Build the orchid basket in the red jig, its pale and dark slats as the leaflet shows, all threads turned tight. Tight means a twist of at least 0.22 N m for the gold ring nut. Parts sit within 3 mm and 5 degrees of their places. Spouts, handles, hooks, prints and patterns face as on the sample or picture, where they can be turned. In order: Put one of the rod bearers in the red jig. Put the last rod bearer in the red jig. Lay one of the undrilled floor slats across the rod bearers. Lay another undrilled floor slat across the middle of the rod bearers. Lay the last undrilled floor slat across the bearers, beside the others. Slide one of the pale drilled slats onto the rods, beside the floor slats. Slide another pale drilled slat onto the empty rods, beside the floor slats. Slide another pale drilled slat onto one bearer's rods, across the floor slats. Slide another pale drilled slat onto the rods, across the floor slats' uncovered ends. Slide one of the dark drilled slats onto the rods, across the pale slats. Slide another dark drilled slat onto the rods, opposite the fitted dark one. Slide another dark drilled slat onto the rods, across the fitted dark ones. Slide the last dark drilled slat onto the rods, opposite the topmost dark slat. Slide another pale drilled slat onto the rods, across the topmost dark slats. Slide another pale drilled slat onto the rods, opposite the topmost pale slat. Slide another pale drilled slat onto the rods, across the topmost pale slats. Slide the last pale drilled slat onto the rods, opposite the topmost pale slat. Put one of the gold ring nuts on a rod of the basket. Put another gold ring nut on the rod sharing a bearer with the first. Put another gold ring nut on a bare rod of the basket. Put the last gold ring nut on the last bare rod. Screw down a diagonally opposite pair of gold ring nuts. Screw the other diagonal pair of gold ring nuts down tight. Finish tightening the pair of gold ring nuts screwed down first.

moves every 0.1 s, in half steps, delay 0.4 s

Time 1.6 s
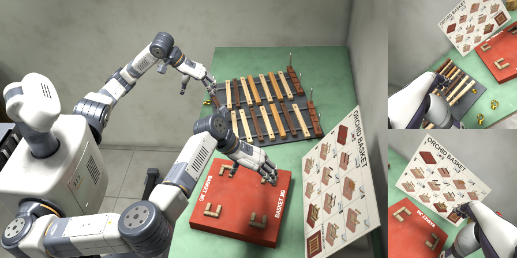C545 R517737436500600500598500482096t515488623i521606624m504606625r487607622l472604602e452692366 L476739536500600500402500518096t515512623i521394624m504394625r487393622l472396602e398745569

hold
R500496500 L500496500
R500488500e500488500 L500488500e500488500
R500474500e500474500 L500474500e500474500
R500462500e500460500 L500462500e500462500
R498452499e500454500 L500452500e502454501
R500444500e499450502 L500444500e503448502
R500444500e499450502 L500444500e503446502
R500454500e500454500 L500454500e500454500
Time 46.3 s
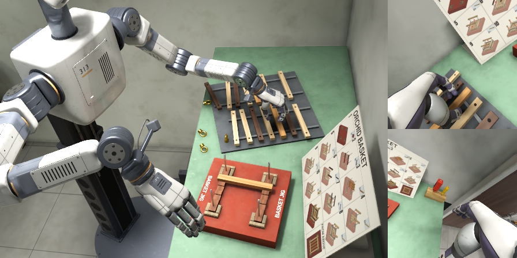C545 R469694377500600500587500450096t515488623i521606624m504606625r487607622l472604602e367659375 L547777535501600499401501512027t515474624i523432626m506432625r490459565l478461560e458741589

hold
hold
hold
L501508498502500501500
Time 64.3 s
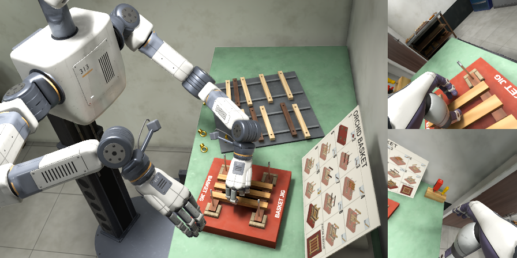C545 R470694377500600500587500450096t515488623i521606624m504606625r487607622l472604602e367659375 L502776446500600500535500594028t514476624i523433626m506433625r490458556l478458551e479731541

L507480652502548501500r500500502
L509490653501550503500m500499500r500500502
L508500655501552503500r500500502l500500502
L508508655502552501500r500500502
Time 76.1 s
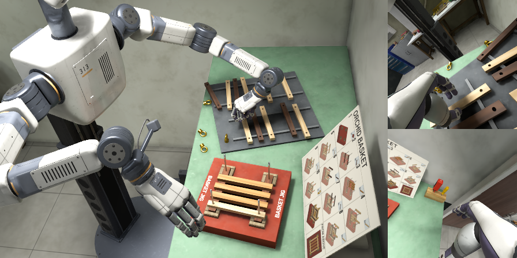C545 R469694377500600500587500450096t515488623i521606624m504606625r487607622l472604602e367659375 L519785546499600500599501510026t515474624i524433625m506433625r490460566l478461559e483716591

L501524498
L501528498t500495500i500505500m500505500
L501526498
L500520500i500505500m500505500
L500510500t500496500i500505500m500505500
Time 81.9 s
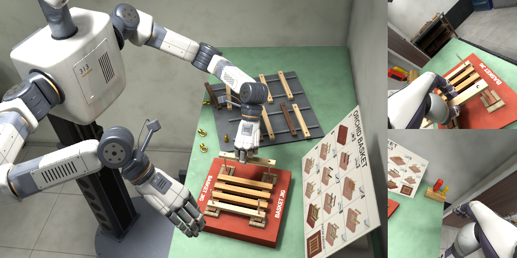C545 R470694377500600500587500450096t515488623i521606624m504606625r487607622l472604602e367659375 L512761473500600499533501595014t515468624i523439625m506439625r490458556l478458551e487723567

L498560499
L500566500
L501558498
L500548500t501485496i499507498m500507497
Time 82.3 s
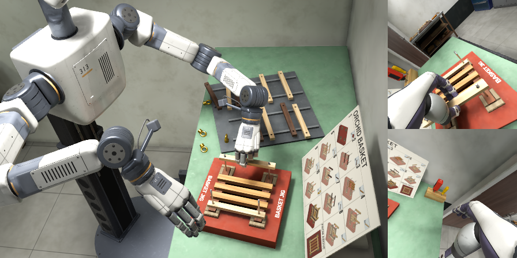C545 R469694377500600500587500450096t515488623i521606624m504606625r487607622l472604602e367659375 L512766473500600499533501595014t515468624i523440625m506439625r490457556l478458551e486724566

L500532500t500495499i500502499m500503499
L500520500t500501500i500499500m500499500
Lt500503500i500497500m500497500
L500504500t500504500i500496500m500495500
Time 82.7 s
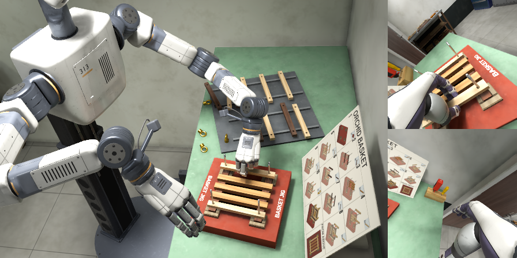C545 R470694377500600500587500450096t515488623i521606624m504606625r487607622l472604602e367659375 L512778473500600499533501595014t515469624i523440625m506439625r490457556l478458551e483728565

hold
Lt500501500
Lm500495501
L500494500m500495502
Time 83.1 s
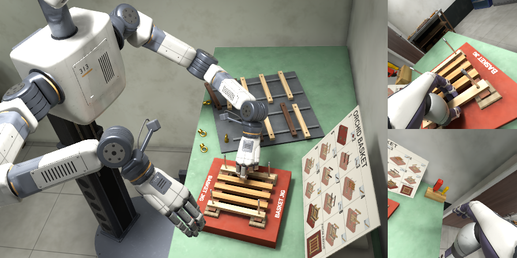C545 R469694377500600500587500450096t515488623i521606624m504606625r487607622l472604602e367659375 L512781473500600499533501595019t515472624i523438625m506438624r490457556l478458551e482729564

L500478500m500494502
L505468519500492500500
L514468552500482500500i500499500m500499500r500502502l500501502
L525480593500468500500i500498500r500501504l500501503
L534490621500456500500r500502507l501502506e479480620
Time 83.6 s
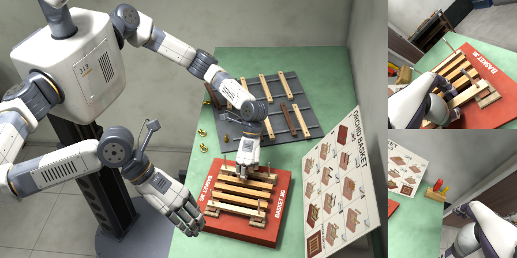C545 R469694377500600500587500450096t515488623i521606624m504606625r487607622l472604602e367659375 L512781473500600499533501595022t514473624i523435625m506437624r490457556l478458551e482729565

L539498640500446500500t500501500r500501506l500501504
L540500643500440500500r500501503l500500503
L540500643500436500500r500500502l500500502
L539500640502432501500r500500502
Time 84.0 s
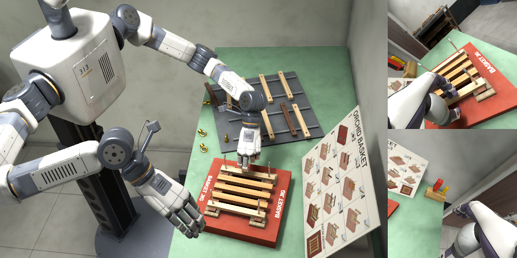C545 R469694376500600500587500450096t515488623i521606624m504606625r487607622l472604602e367659375 L514775481500600499522501598025t514473624i523434625m506432625r490458558l478459552e481727574

L539500640502430501500
L537500635500428500500r500500502l500500501
L537500635500428500500
L537500632500428500500
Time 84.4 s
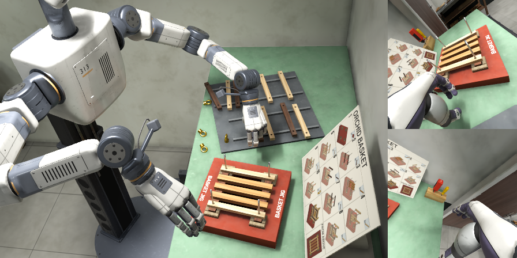C545 R470694377500600500587500450096t515488623i521606624m504606625r487607622l472604602e367659375 L522775508500600499483501599026t514474624i523433625m506432625r490459563l478460557e474721600

L537500635500428500500l501501501
L537500635500428500500e463456543
L539502640500430500500e467466534
L539506640502432501500e466480527
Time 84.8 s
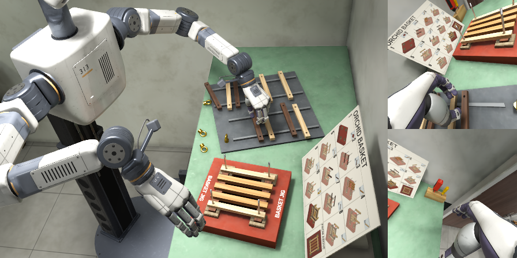C545 R469694377500600500587500450096t515488623i521606624m504606625r487607622l472604602e367659375 L529775532500600500444501583026t514474624i523433625m506432625r490459565l478460558e465710618

L539512640502434501500
L538520638502440501500
L533530623500448500500
L526540598500460500500
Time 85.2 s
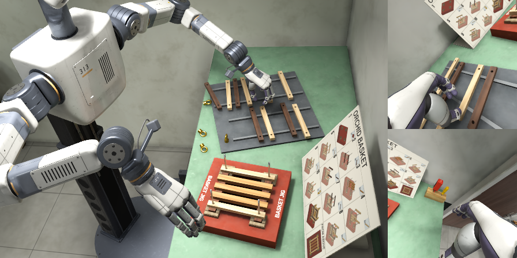C545 R469694377500600500587500450096t515488623i521606624m504606625r487607622l472604602e367659375 L536775558501600499412501548026t514474624i523433625m506432625r490459566l479461559e458700627

L518542566500472500500
L509540536502482501500
L504528514
L501514503
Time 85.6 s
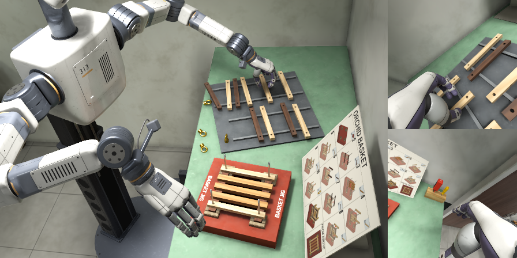C545 R469694377500600500587500450096t515488623i521606624m504606625r487607622l472604602e367659375 L544778588500600500400500505026t514474624i523433625m506432625r490459566l479461559e453701630

L500504500500500500500
hold
hold
L500508500
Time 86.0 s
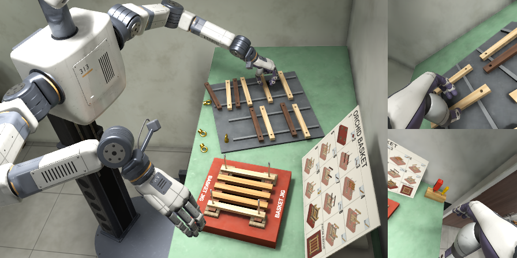C545 R470694377500600500587500450096t515488623i521606624m504606625r487607622l472604602e367659375 L547785597500600500400500490026t514474624i523433625m506432625r490459566l479461559e452707627

L500518500
L499526502500498500500
L499528502t501495500i500504500m500505500
L498526499
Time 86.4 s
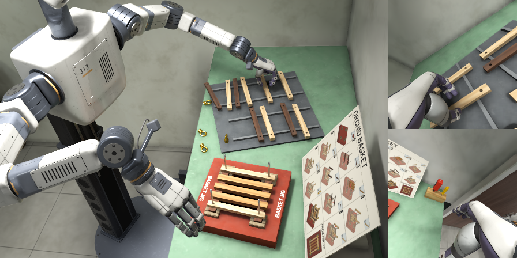C545 R469694377500600500587500450096t515488623i521606624m504606625r487607622l472604602e367659375 L547786597500600500400500490026t514474624i523433625m506432625r490459566l479461559e452708627

L500520500t500495500i500504500m500505500
Lt500496500i500505500m500505500
Lt500501500m500501500
Lt500498500i500501500
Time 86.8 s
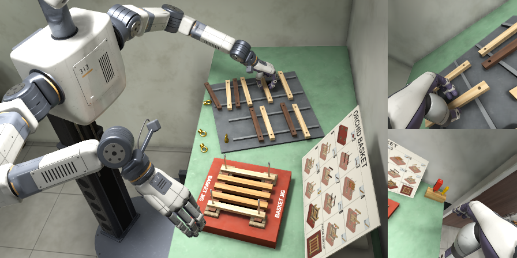C545 R470694377500600500587500450096t515488623i521606624m504606625r487607622l472604602e367659375 L547791597500600500401500490022t515472624i523435625m506435625r490459566l479461559e451711625

Lt501490497i500503499m500504498r500500499l500500499
Lt502481494i499506497m499508496r500500497l500500497
L500492500t502477492i499509497m499510496l501500497
L500476500t502479493i498510497m499510496r500500497
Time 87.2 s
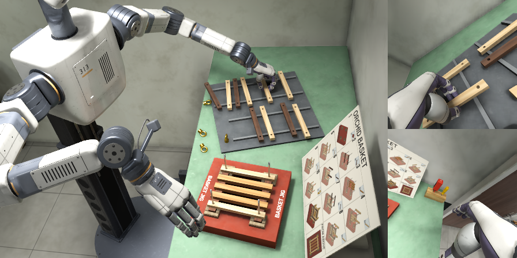C545 R469694377500600500587500450096t515488623i521606624m504606625r487607622l472604602e367659375 L547792597500600500401500490017t515471625i524439626m506438626r490459566l479461559e451713624

L500450493500502500500i498510497m500511496r500500497l501499498
L498426483500504500500i498511496l500500498
L495408460500506500500r500500497l500500498e511440525
L491398428500508500500r500500497l500500498e518444517
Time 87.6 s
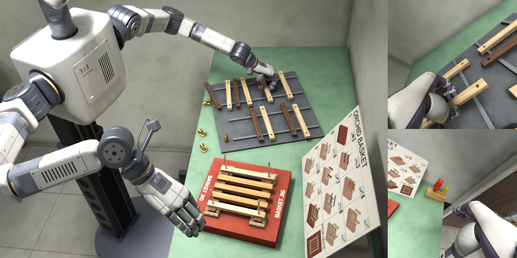C545 R470694377500600500587500450096t515488623i521606624m504606625r487607622l472604602e367659375 L547791597500600500401500489014t515467624i524438625m506438625r490460563l479461557e451712625

L486402397500510500500
L483418377502510501500i499510497r500499497l500499498
L483436365502510501500
L483450358499512502500
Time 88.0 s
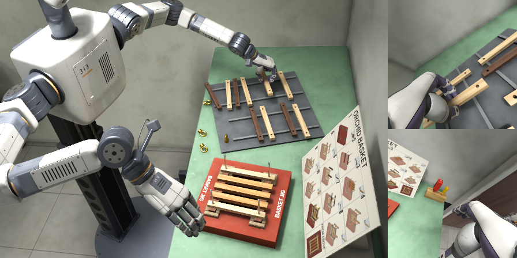C545 R469694377500600500587500450096t515488623i521606624m504606625r487607622l472604602e367659375 L546777592500600500400500492014t515468624i523439625m507439625r490460560l479461554e452704629

L481462353499512502500r499499499l500499499
L479472352499514502500
L479478352500514500500
L480480350500514500500r500499499
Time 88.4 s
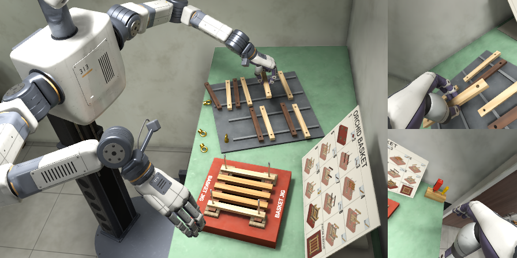C545 R469694377500600500587500450096t515488623i521606624m504606625r487607622l472604602e367659375 L543762568500600501400500499014t515468624i524439625m507439625r491459557l479460552e458701627

L480486350500514500500
L480490347497514501500
L480494350497514501500
L479494349500512500500
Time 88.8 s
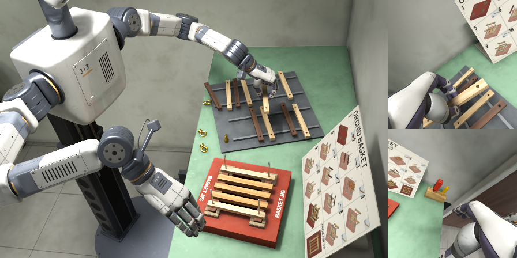C545 R470694377500600500587500450096t515488623i521606624m504606625r487607622l472604602e367659375 L539756540500600501400500508014t515468624i524439625m507439625r490458556l478459551e466715613

L479496352500512500500
L479500349500512500500e529514374
L480500350500512500500
L480500350500512500500
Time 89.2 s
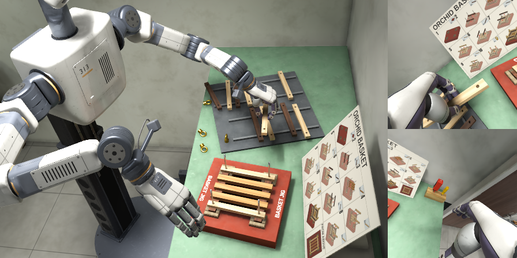C545 R470694377500600500587500450096t515488623i521606624m504606625r487607622l472604602e367659375 L535754510499600500401499517014t515468624i524439625m507439625r490457556l478459551e475727591

L479500352498512499500
L478502354498510499500
L481502369500508500500
L484506392500506500500
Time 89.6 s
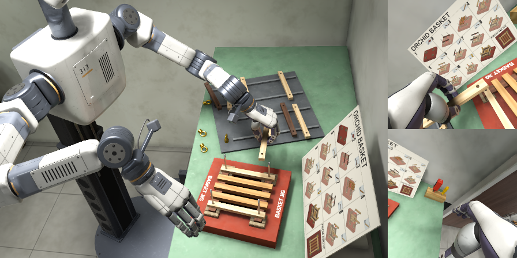C545 R470694377500600500587500450096t515488623i521606624m504606625r487607622l472604602e367659375 L531754481499600501403499525014t515468624i524439625m507439625r490457556l478459551e481730566

L488510421498504499500
L491516451498502499500
L496514475498502499500
L501508491
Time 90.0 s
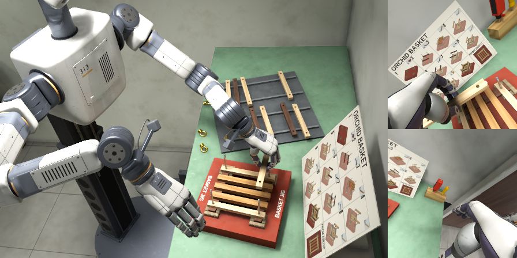C545 R469694377500600500587500450096t515488623i521606624m504606625r487607622l472604602e367659375 L527754454499600501405499531014t515468624i524439625m507439625r490457556l478459551e481729541

hold
hold
hold
hold
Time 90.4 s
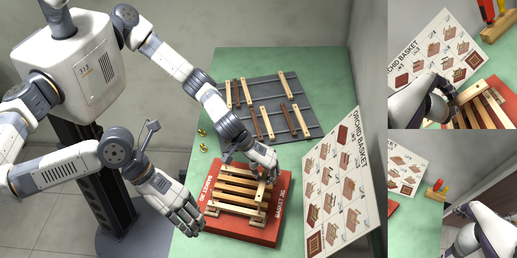C545 R469694377500600500587500450096t515488623i521606624m504606625r487607622l472604602e367659375 L526757445499600500405499533014t515468624i524439625m507439625r490457556l478459551e479727531

L499500502503500499500
hold
L497504501
L499508502
L500512500e502500504
L500512500e502498504
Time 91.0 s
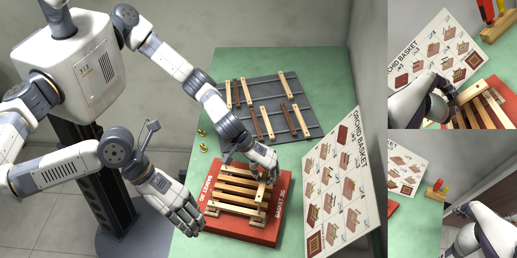C545 R469694377500600500587500450096t515488623i521606624m504606625r487607622l472604602e367659375 L526757445500600501406499533014t515468624i524439625m507439625r490457556l478459551e479727531

L500512500
L499512502
L500510500
hold
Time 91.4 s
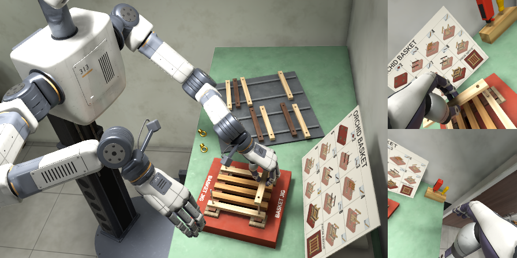C545 R469694377500600500587500450096t515488623i521606624m504606625r487607622l472604602e367659375 L525759445500600501406499533014t515468624i524439625m507439625r490457556l478459551e479727531

hold
L500500500
hold
hold
